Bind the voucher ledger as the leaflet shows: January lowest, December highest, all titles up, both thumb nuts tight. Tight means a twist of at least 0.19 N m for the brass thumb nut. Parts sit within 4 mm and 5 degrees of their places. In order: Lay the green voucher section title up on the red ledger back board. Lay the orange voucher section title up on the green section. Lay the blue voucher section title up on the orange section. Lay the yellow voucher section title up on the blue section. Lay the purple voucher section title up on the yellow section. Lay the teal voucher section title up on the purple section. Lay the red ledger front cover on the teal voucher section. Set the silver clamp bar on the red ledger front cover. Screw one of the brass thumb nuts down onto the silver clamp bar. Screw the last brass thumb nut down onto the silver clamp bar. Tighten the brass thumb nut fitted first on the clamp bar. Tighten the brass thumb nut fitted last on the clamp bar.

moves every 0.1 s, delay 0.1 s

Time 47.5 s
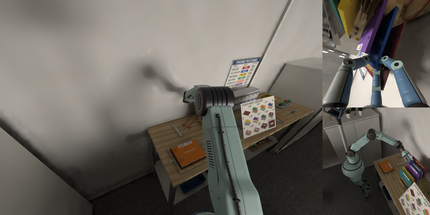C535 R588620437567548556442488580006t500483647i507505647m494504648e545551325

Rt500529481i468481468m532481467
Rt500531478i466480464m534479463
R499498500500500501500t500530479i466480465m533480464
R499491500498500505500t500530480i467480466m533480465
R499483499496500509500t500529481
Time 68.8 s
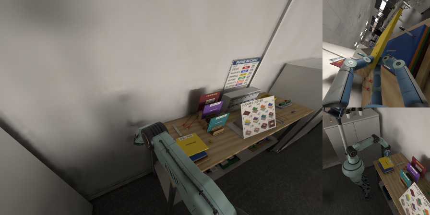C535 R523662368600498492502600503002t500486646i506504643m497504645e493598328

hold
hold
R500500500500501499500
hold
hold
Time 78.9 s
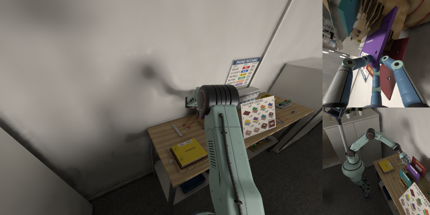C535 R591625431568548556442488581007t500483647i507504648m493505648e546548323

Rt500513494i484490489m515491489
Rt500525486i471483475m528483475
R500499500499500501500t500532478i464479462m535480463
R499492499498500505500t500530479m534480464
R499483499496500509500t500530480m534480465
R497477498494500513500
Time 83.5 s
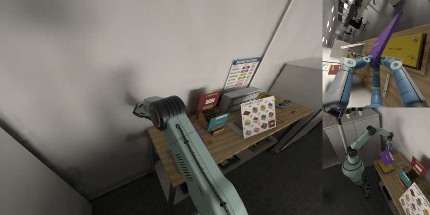C535 R522632373592536487464593504001t500485646i504503646m495503645e502564321

R497535495497495482500
R499540497498497483500
R500544498499498484500
R500538499499498488500
R501526500499499492500
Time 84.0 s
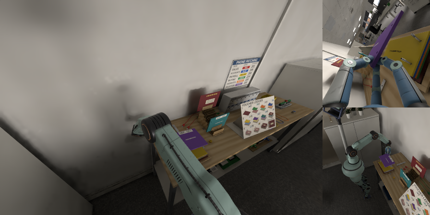C535 R521652371600506492494600498001t500485646i504503646m495503645e494590326

R501513499
hold
R500501500
R500500500500499499500
hold
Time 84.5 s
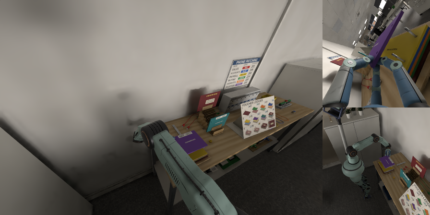C535 R521658371600502493498600498001t500485646i504503646m495503645e493594327

hold
hold
R502506496500501499500
R504511493500502499500
R504513492500502498500
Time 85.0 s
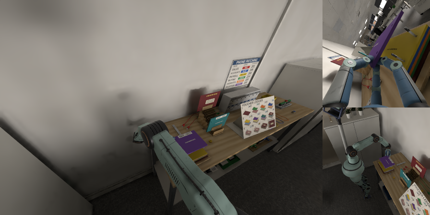C535 R522659370600501492499600498001t500485646i504503646m495503645e493596327

R504511493
R503507495499501499500
hold
hold
hold
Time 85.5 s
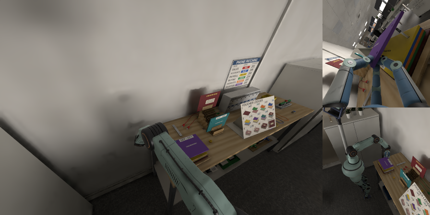C535 R523663367600500490500600497001t500485646i504503646m495503645e493598328

R499500500
R499501500500499499500
R500502500
R500504500
R500505500
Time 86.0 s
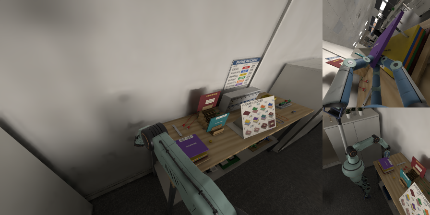C535 R523664368600500491500600498001t500485646i504503646m495503645e493599328

R500505500
R500504500
R500504500
R501505500
R501505500
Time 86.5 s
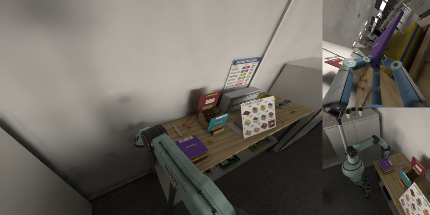C535 R523667368600500491500600497001t500485646i504503646m495503645e493601328

R500504500
R500504499
R500505499
R500505500
R500503500
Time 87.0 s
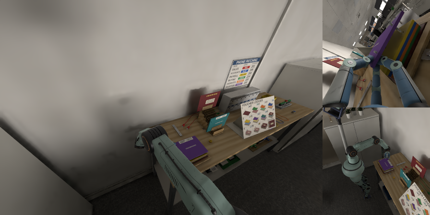C535 R523669367600500491500600497001t500485646i504503646m495503645e493604328

R500501500
hold
hold
hold
R500500500500500500500t500524486i472483475m527484476
R499500500t500509496i489494493m510494493
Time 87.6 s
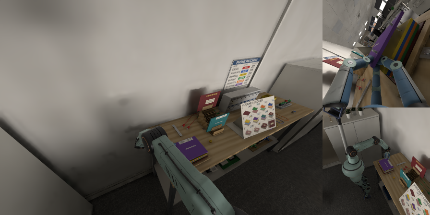C535 R523670368600500491500600497001t500485646i504503646m495503645e493604328

R498500500500499500500t500499500i501500500m499500500
R496499501500498501500t500497500i503502500m498502500
R489499504500497503500t500496499i504502500m496502500
R482498506500495505500t500494500i509505500m493504500
R477495507500493507500t500497500i510505500m492504501
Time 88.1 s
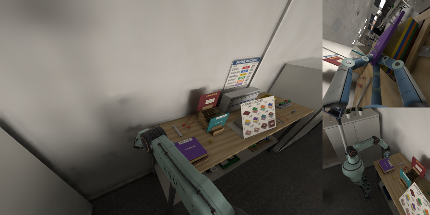C535 R519670369600503495496600497010t500481646i508506646m491505646e491603326

R476488507500492508500t500502501i510504500
R483474505499490511500t500504500
R492461502500488513500t500503500i501500500
R501458502503489513500i498499500
R508463505506492513500
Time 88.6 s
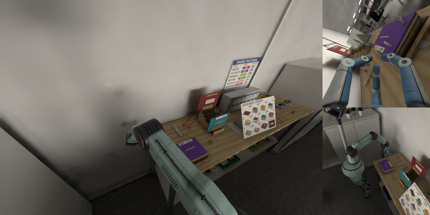C535 R511657372596522514478597496022t500482647i518511646m484509647e490576319

R516473508510497512500
R522484509513501511500
R525489511515503510500
R525491511515504510500
R526492511515504509500
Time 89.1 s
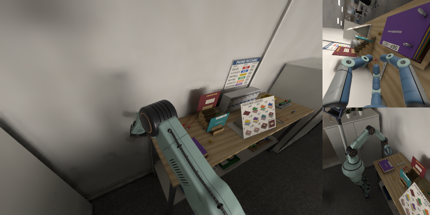C535 R521646377590538523458589516021t500482647i516510646m484509647e501558316

R526492510515503509500
R525493510515503509500
R525493510515504509500
R526492510515504509500
R526492510515503509500
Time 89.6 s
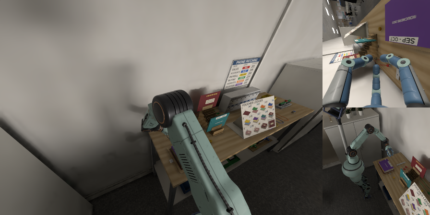C535 R536643383584546529446572543021t500482647i516510646m484509647e512548315

R526492510515503509500
R526493510516503510500
R525493509515504510500
R525493509515504509500
R526493510515503509500
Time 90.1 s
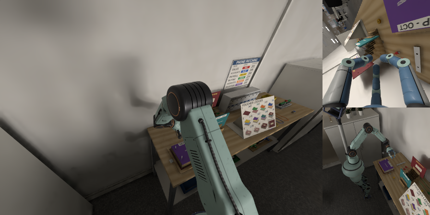C535 R550639388577551538439545565021t500482647i516510646m484509647e523541312

R526493510515503509500
R526492510515503509500
R525493510515503509500
R526493510515504509500
R527493510515504509500
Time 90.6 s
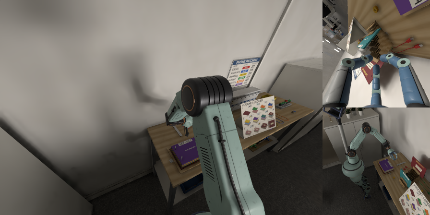C535 R564635394571551548438514577021t500482647i516510646m484509647e532537310

R530496512515503509500
R534501514513502508500
R537508515508501505500
R536513516504501502500
R529513514
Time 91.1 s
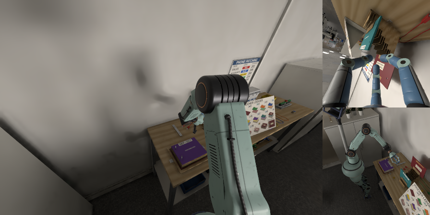C535 R582636402567549555442488581021t500482647i516510646m484509647e542539314

R521510510
R512506505
R505502502
R501500500
hold
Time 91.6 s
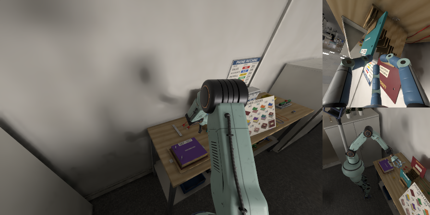C535 R590639406567549555442488581021t500482647i516510646m484509647e545542317

hold
R507503503
R515507505
R517508506
R515507507500499499500
R514506506
